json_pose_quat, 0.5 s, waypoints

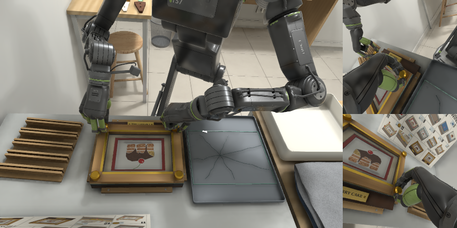R 464 -122 856, -1 0 -100, 97 26 -1, 16, tips 15 31 124, 24 61 125, 7 63 125, -10 40 60, -21 40 55. L 371 88 858, 1 0 -100, 7 100 0, 17, tips 16 -35 123, 23 -70 127, 6 -63 124, -9 -40 59, -21 -40 54. Base. Camera 828 209 1452, -64 -20 -75, -39 92 9
{"right": {"position": [0.464, -0.122, 0.856], "rotation": [0.005, -0.610, -0.793, 0.004], "gripper": 0.016, "thumb": [0.015, 0.031, 0.124], "index": [0.024, 0.061, 0.125], "middle": [0.007, 0.063, 0.125], "ring": [-0.010, 0.040, 0.060], "little": [-0.021, 0.040, 0.055]}, "left": {"position": [0.371, 0.088, 0.858], "rotation": [0.004, 0.037, 0.999, -0.002], "gripper": 0.017, "thumb": [0.016, -0.035, 0.123], "index": [0.023, -0.070, 0.127], "middle": [0.006, -0.063, 0.124], "ring": [-0.009, -0.040, 0.059], "little": [-0.021, -0.040, 0.054]}, "base": [0.000, 0.000, 0.000]}

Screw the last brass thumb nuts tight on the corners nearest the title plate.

{"right": {"position": [0.465, -0.122, 0.858], "rotation": [0.001, -0.703, -0.711, 0.002], "gripper": 0.002, "thumb": [0.017, 0.046, 0.119], "index": [0.023, 0.056, 0.123], "middle": [0.006, 0.055, 0.122], "ring": [-0.010, 0.041, 0.057], "little": [-0.021, 0.040, 0.052]}, "left": {"position": [0.368, 0.088, 0.859], "rotation": [0.001, 0.166, 0.986, -0.005], "gripper": 0.000, "thumb": [0.017, -0.047, 0.119], "index": [0.022, -0.055, 0.122], "middle": [0.006, -0.059, 0.122], "ring": [-0.010, -0.041, 0.057], "little": [-0.021, -0.042, 0.051]}}
